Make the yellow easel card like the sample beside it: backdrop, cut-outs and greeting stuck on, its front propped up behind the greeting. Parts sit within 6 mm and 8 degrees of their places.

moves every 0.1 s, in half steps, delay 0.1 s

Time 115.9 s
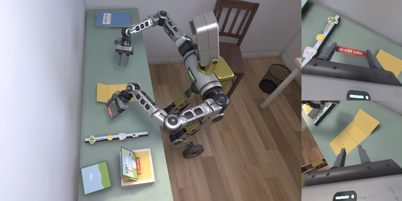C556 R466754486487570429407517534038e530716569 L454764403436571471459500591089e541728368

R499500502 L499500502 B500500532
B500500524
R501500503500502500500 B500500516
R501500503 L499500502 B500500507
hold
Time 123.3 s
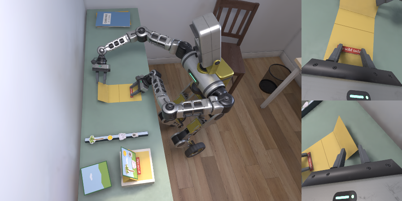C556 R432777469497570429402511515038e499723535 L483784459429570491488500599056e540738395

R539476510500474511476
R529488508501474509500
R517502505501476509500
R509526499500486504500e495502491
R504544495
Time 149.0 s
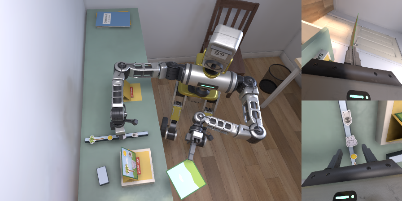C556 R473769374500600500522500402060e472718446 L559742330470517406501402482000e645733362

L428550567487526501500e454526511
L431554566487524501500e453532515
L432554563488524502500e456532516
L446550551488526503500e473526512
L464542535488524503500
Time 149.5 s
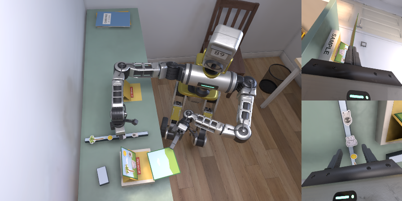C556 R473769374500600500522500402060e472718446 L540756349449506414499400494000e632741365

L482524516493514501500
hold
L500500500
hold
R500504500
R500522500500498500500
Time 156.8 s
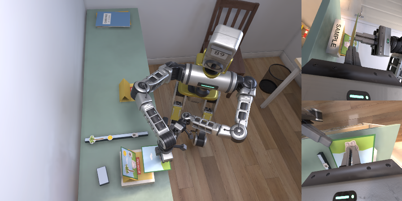C556 R531761339501600500522500403005e499707403 L535762354439500421500400500000e631744367

hold
hold
hold
R500488500
R500474500
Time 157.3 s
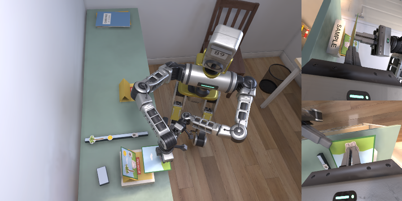C556 R532762339501600500522500403005e499707403 L535763354439501420500400500000e631744367

R500468500
R498468504500500500539
R486470513
R469472528499498502500
R447484549500496500500
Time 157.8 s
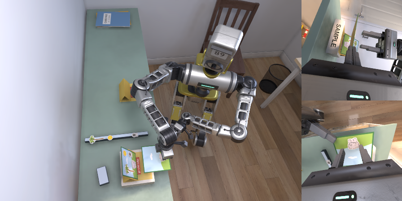C556 R530753341501600500522499403044e499704405 L535762354439500421500400500000e631744367

R428498567500496500500
R421512573
R423520574502496501500e440514579
R424526572
R425532570502496501500
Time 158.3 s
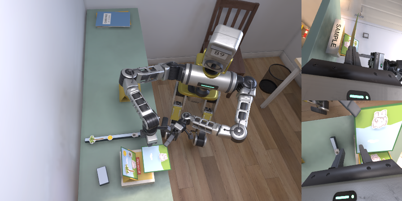C556 R510755359500600499526499403044e483706423 L535762354439500421500400500000e631744367

R425538568
R431544564500498500500
R448546550500496500500
R467544532502496501500
R486526513
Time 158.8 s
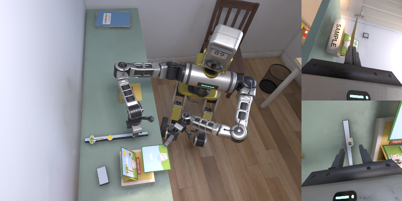C556 R493766376500600499529499404044e472716444 L535762354439500421500400500000e631744367

R497508503
R500500500
hold
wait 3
R500522500
R500542500500498500500
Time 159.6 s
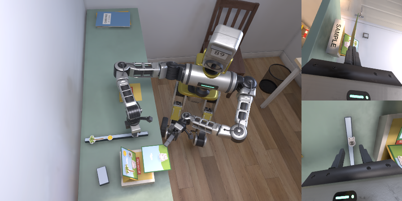C556 R492769377500600500530500404044e472717446 L535762354439500421500400500000e631744366

R499550502
R502546501500498500500
R500534500e499500502
R500520500
hold
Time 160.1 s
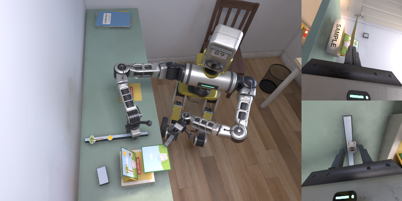C556 R492781377500600500531500405044e471720446 L535762354439500421500400500000e631744367

R500502500
R500500500500500500477
hold
hold
R500500496498498499500
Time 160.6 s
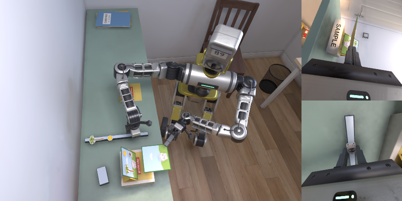C556 R492781378500600501530501405026e471720446 L535762354439500421500400500000e631744367

hold
R500500494498498499494
hold
hold
R500488494
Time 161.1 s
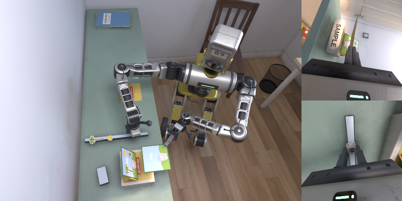C556 R492781378500600501531501405026e471720446 L535762354439500421500400500000e631744367

R502474494
R508458491
R514456487
R530450471500502500500
R543442460
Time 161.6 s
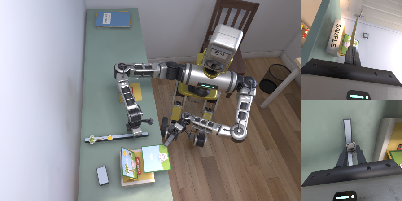C556 R494773375500600500531500405025e472718444 L535762354439500421500400500000e631744367

R553442453
R556448450
R559456449
R560460445e539466438
R563466444498502499500e544470438
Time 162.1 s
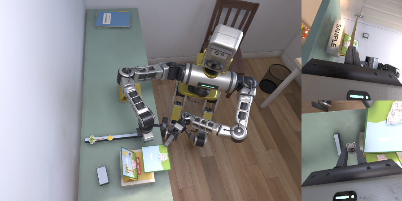C556 R509758361500600500531500405025e479710428 L535762354439500421500400500000e631744367

R562476446e545480441
R548498458e537490453
R532512470
R515512485
hold
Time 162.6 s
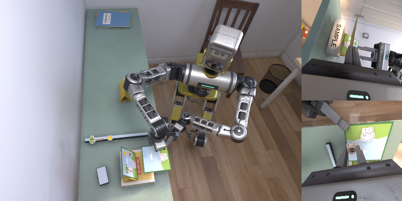C556 R522756349500600500530500405025e489705414 L535762354439500421500400500000e631744367

hold
hold
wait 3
R500520500500506500500
R502536501498512499500
R500532500498510499500
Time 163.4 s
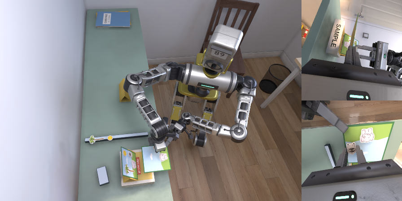C556 R522759349501600499527499404025e489706414 L535762354439500421500400500000e631744367

R500518500
R502508501500502500500
R500502500500502500510
R500500500500500500509 L500498500
hold
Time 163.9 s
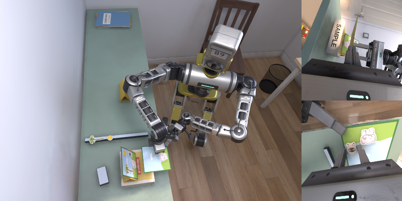C556 R522762349501600498523498403035e488708414 L535763354439500421500400500000e631744367

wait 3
R500492500
R500486500
R500488500
hold
hold
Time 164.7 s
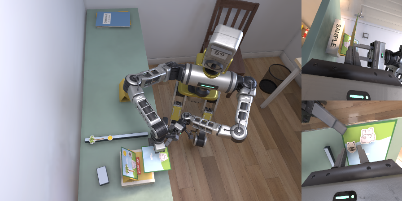C556 R522760349501600498524498403034e489707414 L535762354439500421500400500000e631744366

R500500500500500500474
hold
hold
hold
hold
R502504501
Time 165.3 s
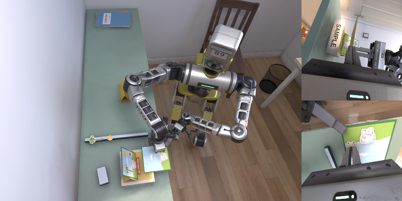C556 R522760349501600498524498403007e489707414 L535762354439500421500400500000e631744366

R504508500
R504510500
R502510501
hold
hold
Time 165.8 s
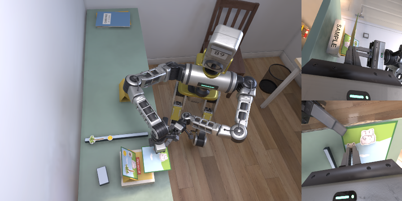C556 R523762349501600498524498403007e489707414 L535763354439501421499400500000e631744366

R502504501
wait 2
R500490500
R500476500
R500468500
R497468503500500500539
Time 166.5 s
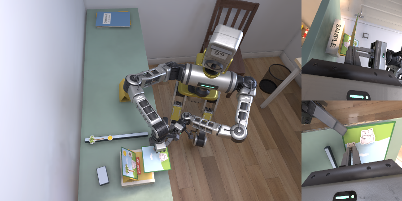C556 R523759349501600499524498403007e489707414 L535762354439500421500400500000e631744366

R484470506
R465472511500502500500
R439482520
R419492527e468502545
R410502529502500501500
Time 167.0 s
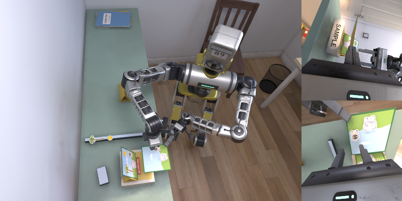C556 R513752353501600498523498403046e486705419 L535762354439500421500400500000e631744366

R410508529
R411514530
R411516530
R411518530
R413520531502502501500
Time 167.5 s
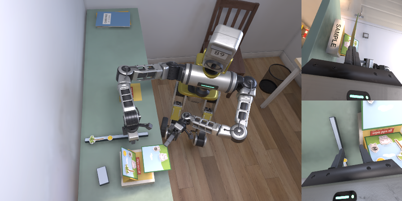C556 R488755361501600499523499403046e478709431 L535762354439500421500400500000e631744366

R414524529
R414528529e488512529
R417532528
R422534526
R439540520499502502500
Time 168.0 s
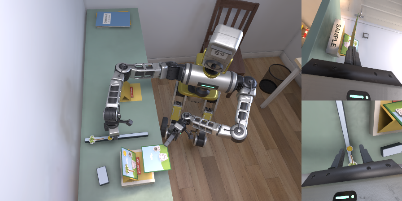C556 R465762369501600500522500402046e473714440 L535762354439500421500400500000e631744366

R462536512
R482520506
R493506501
hold
hold
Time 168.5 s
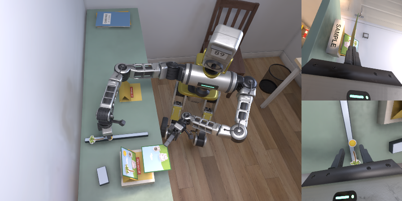C556 R457769372500600499521499402046e472717443 L535762354439500421500400500000e631744367

hold
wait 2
R501522498
R501542498
R501550498
R501546498
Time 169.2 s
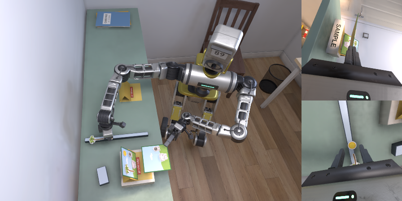C556 R457775372500600500521500402046e472719442 L535762354439500421500400500000e631744367

R501534498
R499520497
hold
hold
R500500500500500500476
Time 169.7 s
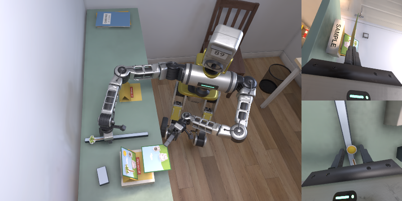C556 R457781371500600500521500402046e472721442 L535762354439500421500400500000e631744367

hold
hold
hold
R502498494
hold
R502498494498498499494
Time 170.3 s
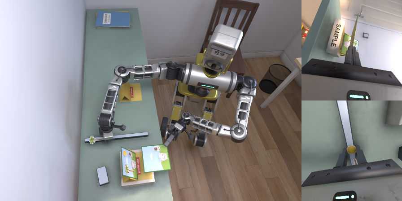C556 R457781372500600500521500402027e472721442 L535762354439500421500400500000e631744367

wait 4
R503486493
R503472493
R506456492
R510446496
R524430490e506472492
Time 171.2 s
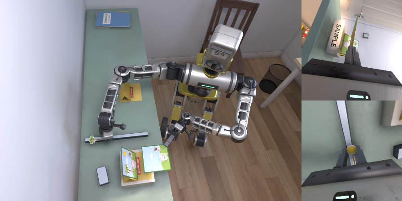C556 R458776371500600499522499402027e472720442 L535762354439500421500400500000e631744366

R540418482
R557418474
R567428470
R574438464
R579446462
